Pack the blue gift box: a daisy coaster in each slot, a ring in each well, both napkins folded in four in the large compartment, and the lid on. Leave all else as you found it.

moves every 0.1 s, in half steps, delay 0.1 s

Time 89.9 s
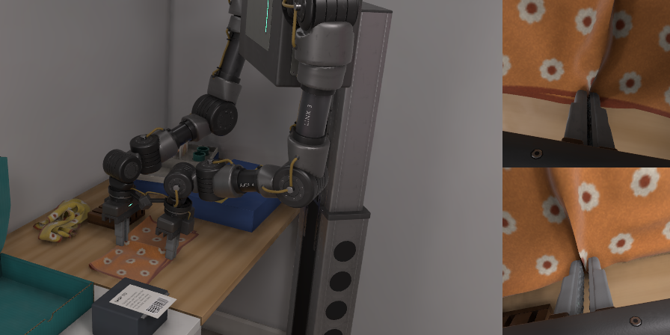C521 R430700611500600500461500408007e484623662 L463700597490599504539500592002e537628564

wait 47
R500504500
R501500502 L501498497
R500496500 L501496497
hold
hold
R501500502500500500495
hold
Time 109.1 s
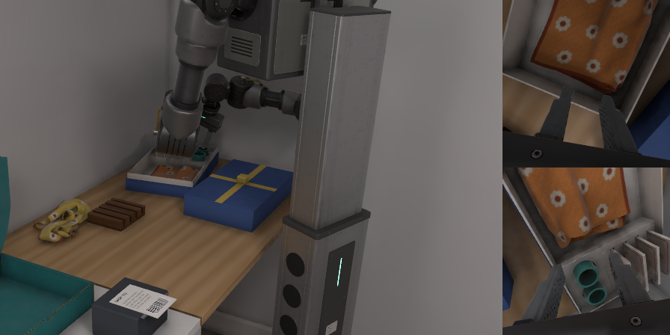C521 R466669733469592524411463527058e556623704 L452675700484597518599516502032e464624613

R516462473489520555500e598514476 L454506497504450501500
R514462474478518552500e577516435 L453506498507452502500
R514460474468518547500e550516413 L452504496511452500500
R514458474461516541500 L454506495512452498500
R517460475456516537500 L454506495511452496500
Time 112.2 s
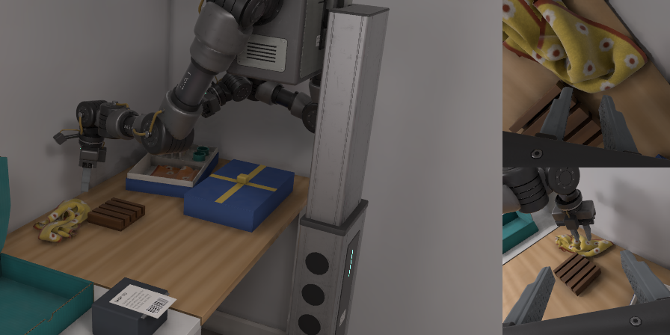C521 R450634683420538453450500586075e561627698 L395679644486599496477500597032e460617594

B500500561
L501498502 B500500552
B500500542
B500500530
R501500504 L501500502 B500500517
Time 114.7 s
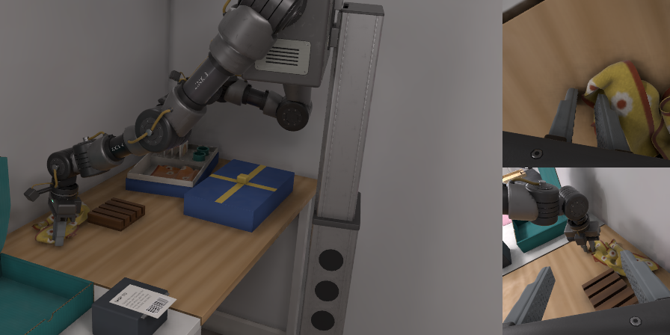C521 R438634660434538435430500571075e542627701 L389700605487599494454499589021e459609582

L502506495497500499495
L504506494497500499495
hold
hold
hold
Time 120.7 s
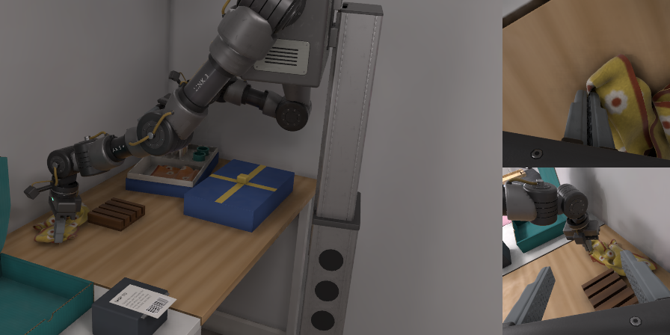C521 R438634660434538435430500571075e542627701 L389697605486599493457500590002e462612580

L519394519504542522500
L520388521507544525500
L521384522508546529500
L519384523506548530500
L521384522506548530500
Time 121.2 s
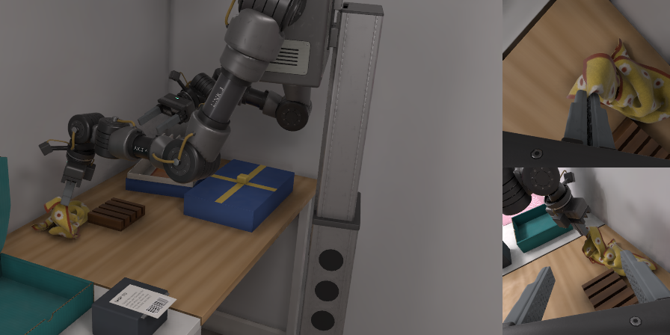C521 R438634659434538435430500571075e542627701 L394671610467594505492492599002e478622567

L519386525499546528500
L519390525488544532500
L517392526480542534500
L517394526478542535500
L517394526478544533500
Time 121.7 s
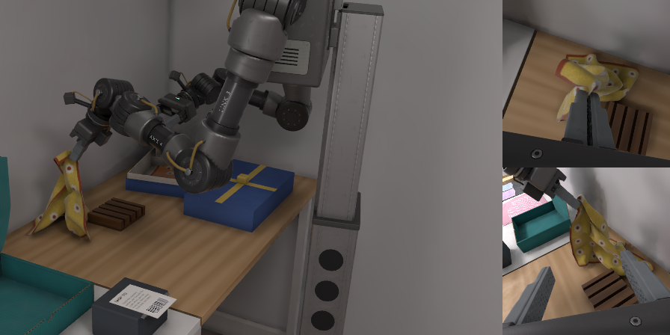C521 R438634660434538435430500571075e542627701 L399642617448583518533501594002e483624560

L518392528478544533500e470488487
L519392531478544535500e475490502
L521394531480542534500e482494515
L521394531478542533500
L521394531477542531500
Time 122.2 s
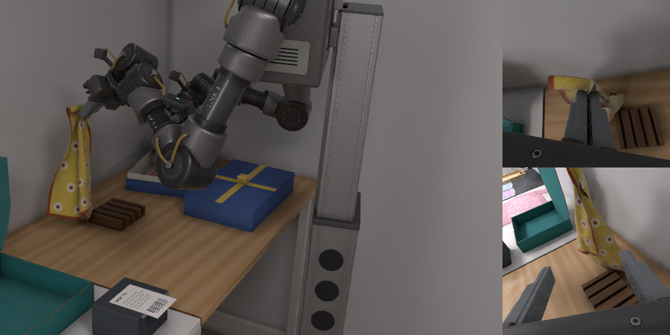C521 R438634660434538435430500571075e542627701 L404615624432569526560532573002e475621556

L519396529477542531500
L521400531478542529500
L517420524483532523500
L511454513490518514500
L501484502
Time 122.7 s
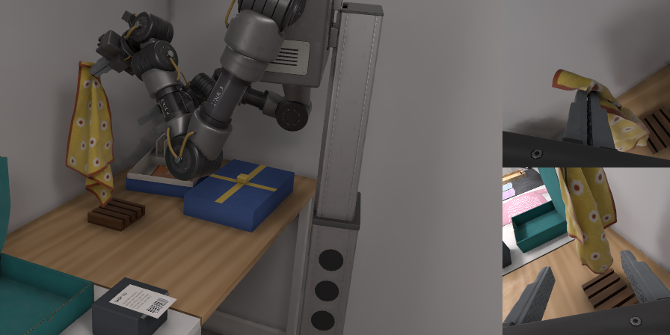C521 R438634659434538435430500571075e542627701 L409592630428558539569557543002e478621574

hold
hold
hold
L503498501498500501500
hold
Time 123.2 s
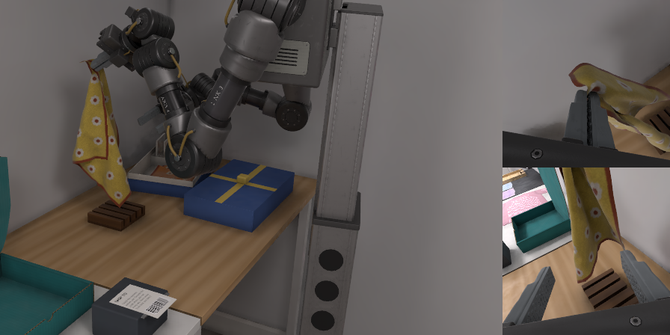C521 R438634659434538435430500571075e542627701 L409588631428556541569561538002e477621575

L500500500
hold
hold
hold
hold
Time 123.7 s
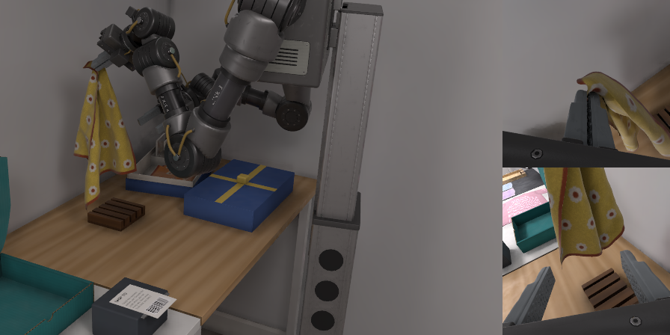C521 R438634659434538435430500571075e542627701 L409588631427556540569562538002e477621575

hold
hold
hold
hold
hold
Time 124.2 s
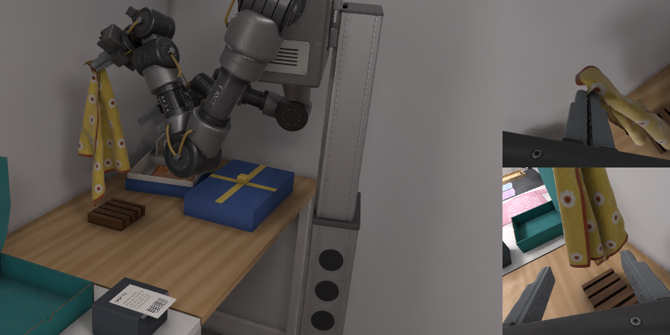C521 R438634660434538435430500571075e542627701 L409588631427556540569562538002e477621575

hold
hold
hold
hold
hold
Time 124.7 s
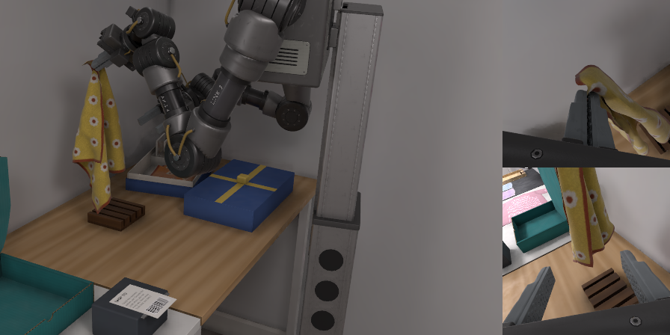C521 R438634660434538435430500571075e542627701 L409588631427556540569562538002e477621575

hold
hold
hold
hold
hold
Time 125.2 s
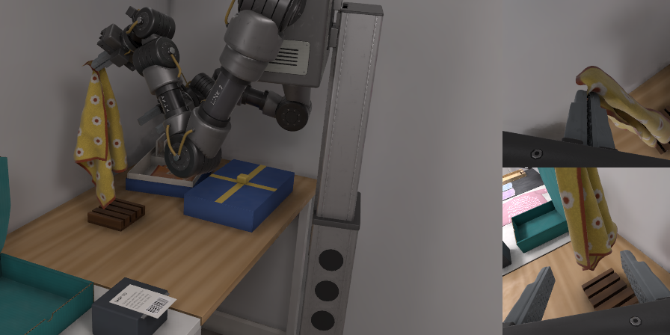C521 R438634660434538435430500571075e542627701 L409588631427556540569562538002e477621575

hold
hold
hold
hold
hold
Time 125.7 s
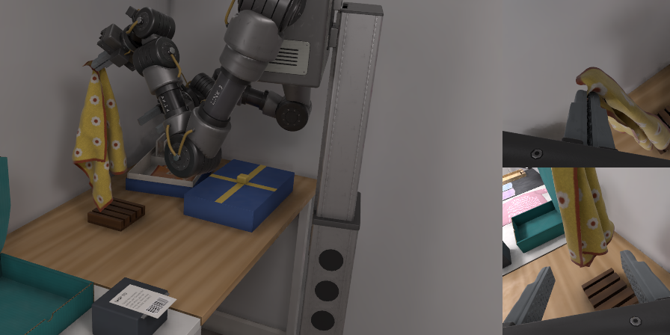C521 R438634660434538435430500571075e542627701 L409588631427556540569562538002e477621575

hold
hold
hold
hold
hold
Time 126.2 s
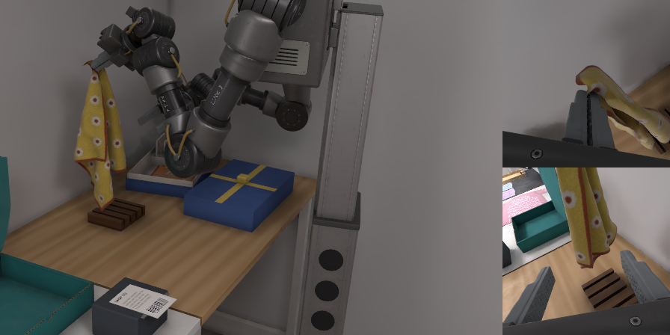C521 R438634660434538435430500571075e542627701 L409588631427556540569562538002e477621575

hold
hold
hold
hold
hold
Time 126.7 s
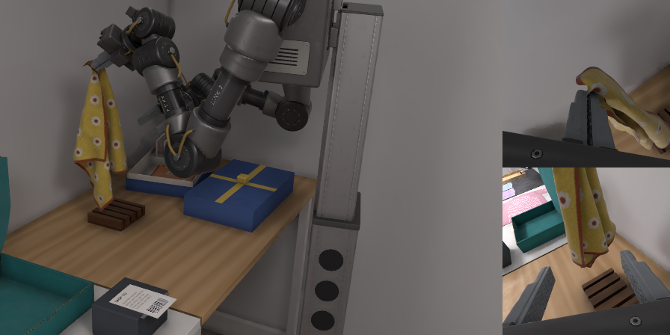C521 R438634660434538435430500571075e542627701 L409588631427556540569562538002e477621575

hold
hold
hold
hold
hold
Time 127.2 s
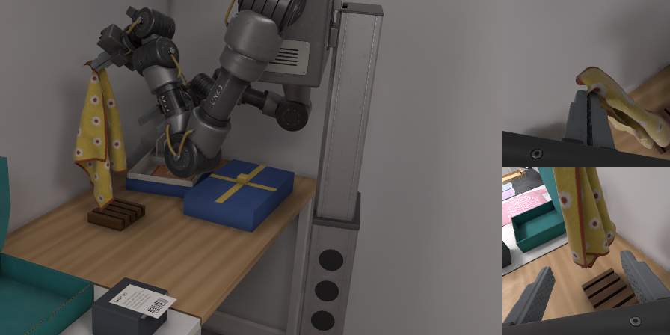C521 R438634660434538435430500571075e542627701 L409588631427556540569562538002e477621575

hold
hold
hold
hold
hold
hold
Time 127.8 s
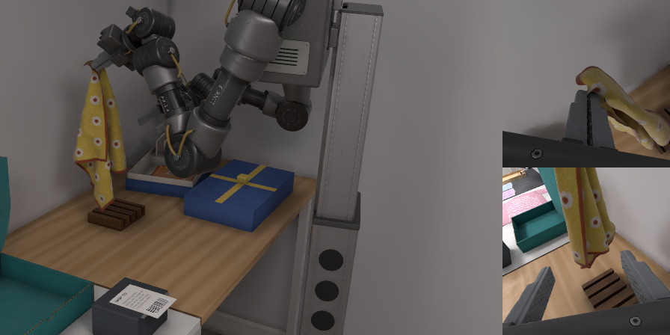C521 R438634660434538435430500571075e542627701 L409588631427556540569562538002e477621575

hold
hold
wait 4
R497526492
R495552485502500499500
R493566479503500497500
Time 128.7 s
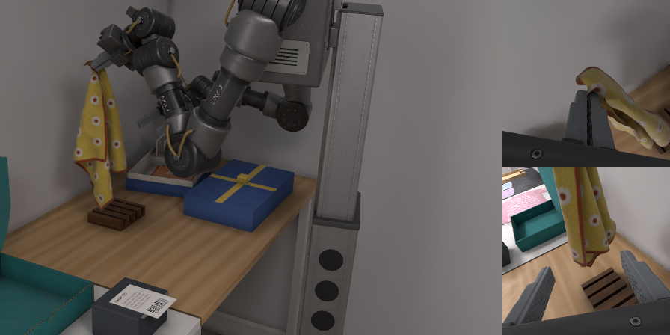C521 R438638659434538435430500571075e542627700 L409588631427556540569562538002e477621575

R491564480503502497500
R491562482
R494558483503502497500
R496538489
R498516494
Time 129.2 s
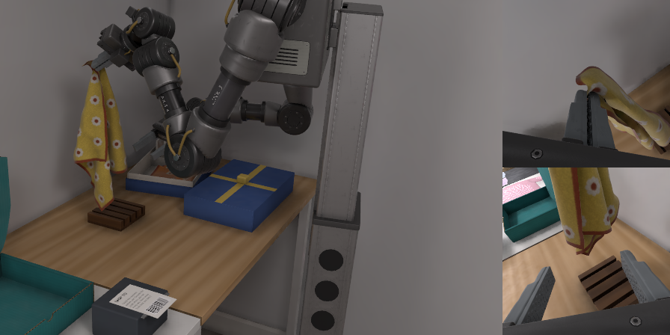C521 R436653654434541436431500572075e543628693 L409588631427556540569562538002e477621575

hold
R501500502500500500500
hold
hold
hold
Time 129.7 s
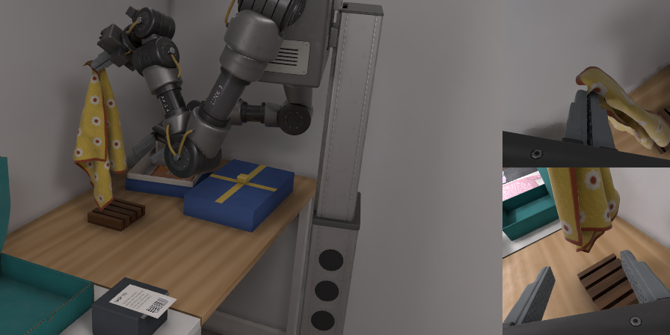C521 R436654654434541437431500572075e543628692 L409588631427556540569562538002e477621575

R481486469500498500478
R465476442500496500500e460502463
R460482442e458502460
R469500460e470500470
R475510471
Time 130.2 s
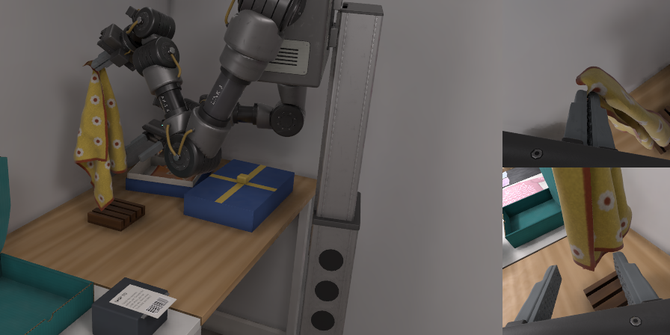C521 R429651645435541435429500571054e537628687 L409588631427556540569562538002e477620575

R477512476
R478514478
R479514478
R484510484
R493504492
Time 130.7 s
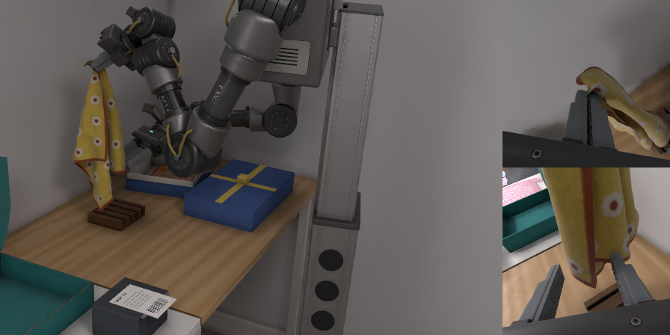C521 R423655639436541435429500571053e531628682 L409588631427556540569562538002e477620575

hold
R503500501500500500460
R503500501500500500460
R500500500500500500460
R500500500500500500460
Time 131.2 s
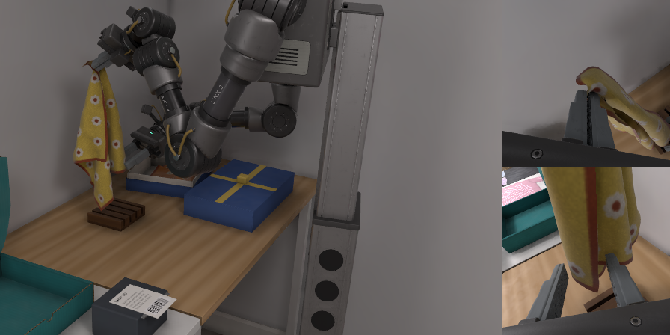C521 R423655638435541435429500571036e530628682 L409588631427556540569562538002e477620575

R500500500500500500471
hold
hold
hold
hold
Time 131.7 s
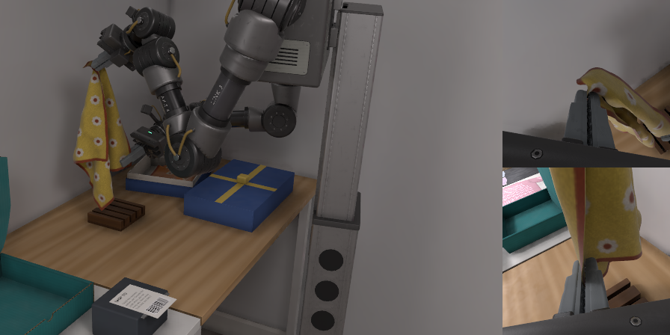C521 R423655638435541435429500571002e530628682 L409588631427556540569562538002e477620575

hold
hold
hold
R501496502503500501500 L501502496
R502478506509502501500 L497514473496498501500
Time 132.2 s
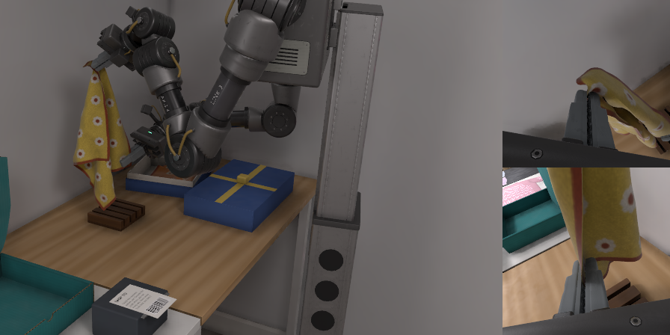C521 R423655638435541435429500571002e530628682 L409588631427556540569562538002e477620575

R504458511520504502500 L495528449492496503500
R507446514524506502500 L495534436491496503500
R507442514527508503500 L493536432491496503500
R506444517524508502500e508498480 L493536432490496501500
R506444517523508500500 L492536435489494500500
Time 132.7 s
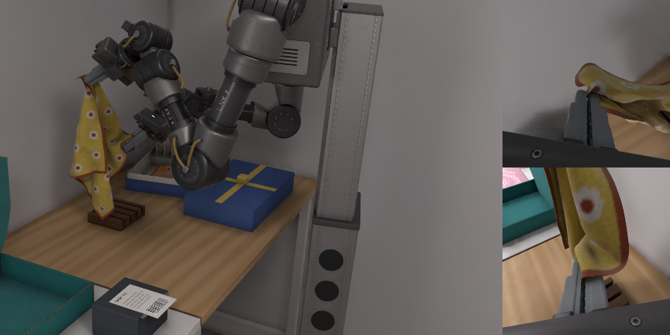C521 R424644641432550447433486573002e533628680 L408596618425557534566566536002e482623565

R505444520525508498500 L492536435489494498500
R505442520525508498500 L491536433488494496500
R504444518525508498500 L494536434488496496500
R504442518525508500500 L494536434488494496500
R503442516526508501500e464500549 L492534435488494496500
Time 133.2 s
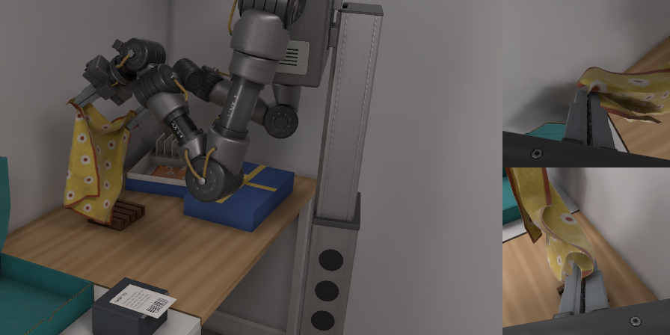C521 R426629646430561464438471573002e531627677 L406605601426562525567568532002e491626556

R505444515526506501500e431500635 L493534437490494495500
R507446521528508501500e404488655 L491534439490496495500
R507450525528508501500e409480591 L492534441488496496500
R505466513519506500500e448488522 L496524457
Re480496498 L499510473496496499500
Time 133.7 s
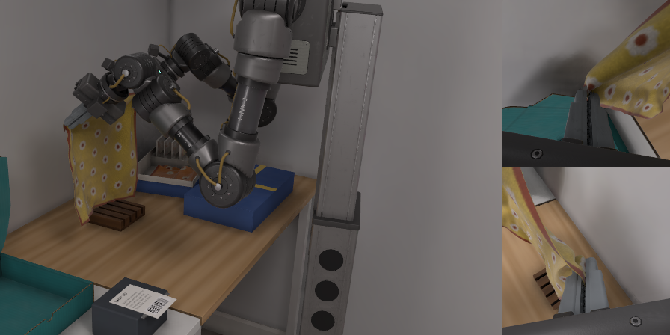C521 R427616652428567483442455568002e513626700 L404614586427567516568568528002e498627553

R502494495
hold
hold
hold
hold
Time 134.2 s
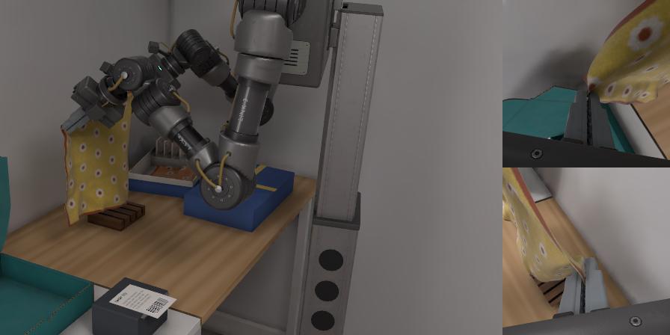C521 R428614651428567485443454568002e511625699 L404614584427567514568568528002e498627550

R500500500 L499500498
L499500498
L498500501
hold
hold
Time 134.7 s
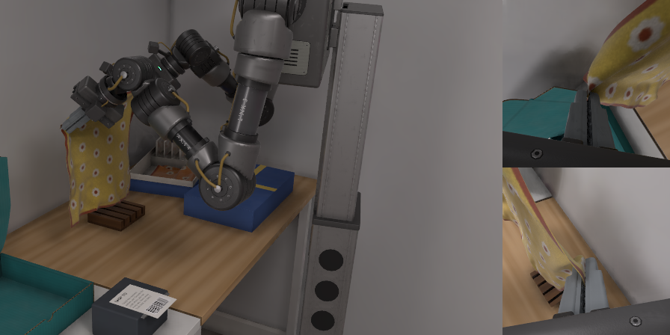C521 R428614651428567485443454568002e511625699 L403614584427567514568568528002e498627550

hold
hold
hold
hold
hold
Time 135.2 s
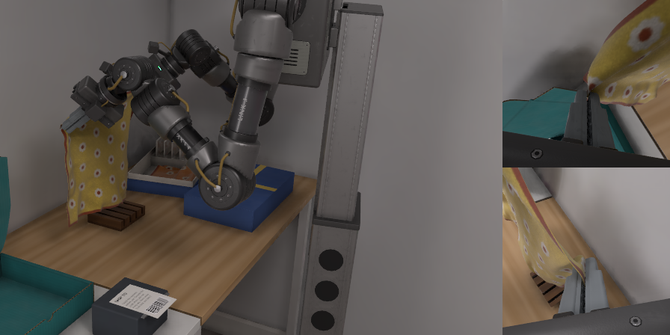C521 R428614651428567485443454568002e511625699 L403614584427567515568568528002e498627550

hold
hold
hold
hold
hold
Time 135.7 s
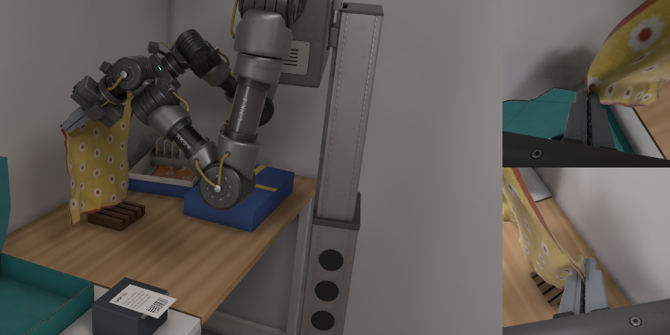C521 R428614651428567485443454568002e511625699 L403614584427567515568568528002e498627550

hold
hold
hold
hold
hold
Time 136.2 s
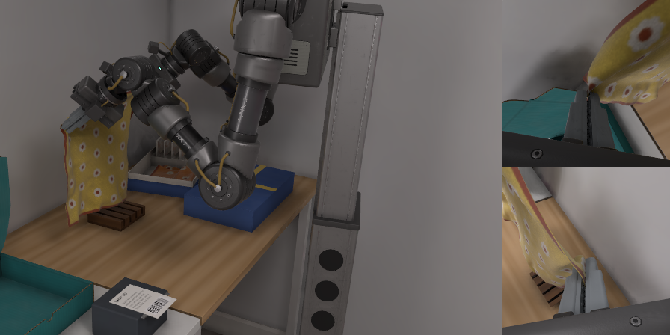C521 R428614651428567485443454568002e511625699 L403614585427567515568568528002e498627550

hold
hold
hold
hold
hold
hold
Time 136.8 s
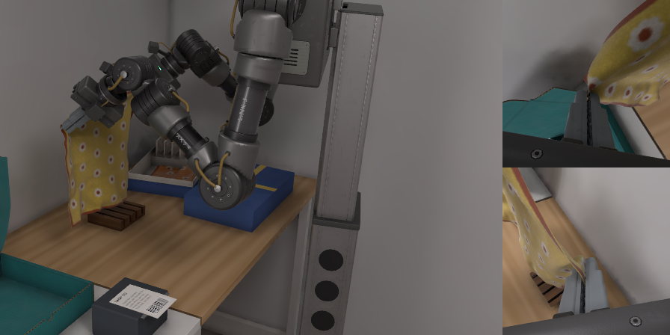C521 R428614651428567485443454568002e511625699 L403614585427567515568568528002e498627550

hold
hold
R513520495498500494500 L511520496498502494500
R528542490496500489500 L524542490496502489500
R538552487495500485500 L531552487495502487500
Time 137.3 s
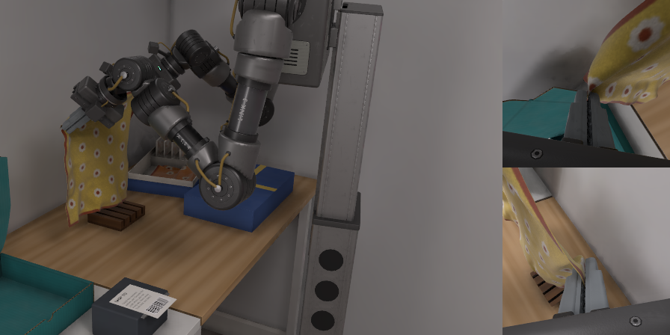C521 R428615651428568485443454568002e512625699 L403615584427567515568568528002e499627551

R542550485495500485500 L535550486495502487500
R550544480495500491500 L545546482493504492500
R558540478493498498500 L552542478489506500500
R563538476490498501500 L555538476489508506500e587494465
R568540472489498498500e449472573 L558538478491510505500e590490466
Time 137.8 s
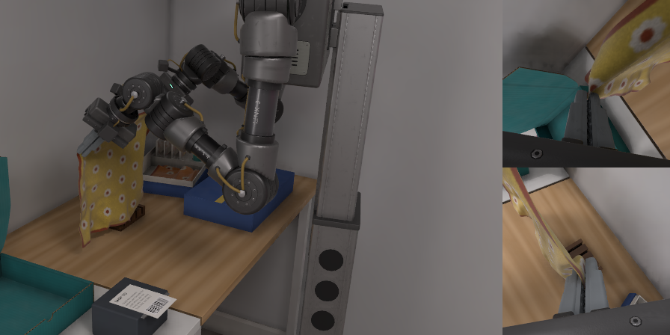C521 R440627647434573482439463570002e517625707 L414628580434574513575563521002e512627548

R569546474492498494500e444472547 L560542477491510503500e580482451
R565552475495498491500e456480520 L555544474490510501500e561474428
R557556476499500485500e490498497 L551552476493506492500e521464391
R550560478504500482500e525512481 L547556482495504485500e458444337
R545558482506500481500e538518476 L542554485493504481500e401420308
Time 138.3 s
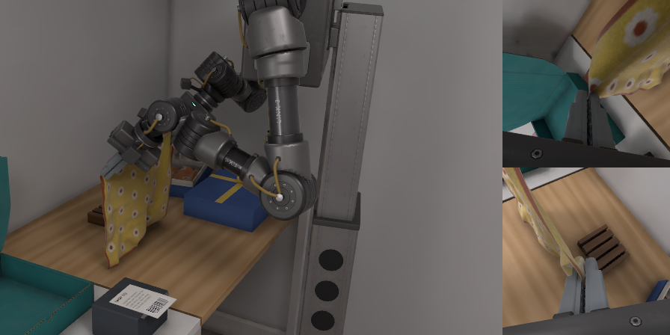C521 R456639640438575477437470572002e506620717 L428639575434574512575565510002e529622532

R537550485505500483500e531514479 L537550489494504483500e353394316
R533546486505500483500e528512482 L534548488496502482500e331382350
R533546486505498483500e525512481 L536550483496500482500e347392401
R535548486505498483500e524512479 L542552481495500480500e385424449
R540550486505500483500e524512479 L547554482495502479500e430462482
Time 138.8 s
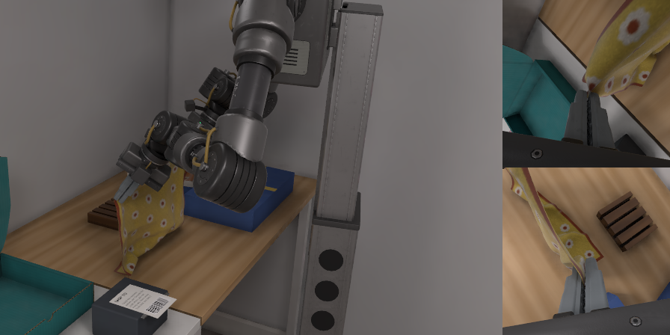C521 R465651636449584480433476571002e514623712 L436650571444582511583556506002e496599494

R543556485506500481500e527512474 L552560480496504476500e460490501
R547562482507500478500 L558572471492504471500
R548566481507500478500 L556576467492504471500
R550568480507500478500 L551572476495504474500
R550566480507498478500 L550570478495504474500
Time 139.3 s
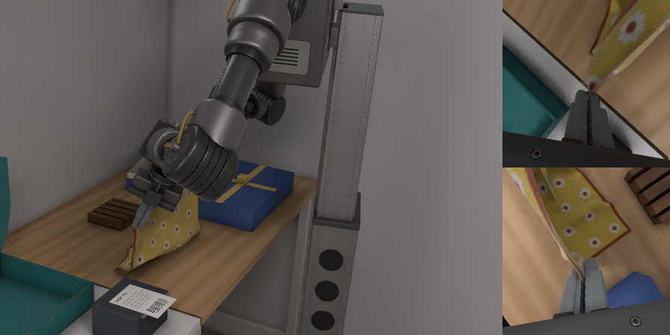C521 R477667632465593486430484569002e520626705 L448666566462592507593538501002e487594493

R552564480508498476500 L548568481493504475500
R550564480508500476500 L550566480494502477500
R550564480507500476500 L550564480494502477500
R552562480507500476500 L552562478494504477500
R554558479507500478500 L552558478494504477500
